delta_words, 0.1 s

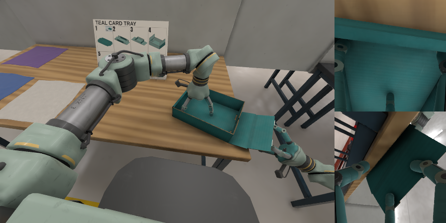R 382 465 274, -82 -27 51, 22 -96 -14, 79, tips 0 -48 146, 42 23 147, -41 23 147. L 125 459 427, 0 100 0, -10 0 100, 142, tips 0 82 146, 71 -41 147, -71 -41 147. Base. Head 10 48. Camera 1274, 0 75 66, 100 0 0

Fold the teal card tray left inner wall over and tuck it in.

R left 5 up 16 away 4 tipaway 0 open 1t500500500i500501500m500502500 L left 2 down 11 near 1 tipaway 0 close 9t500497501i494501502m504502502
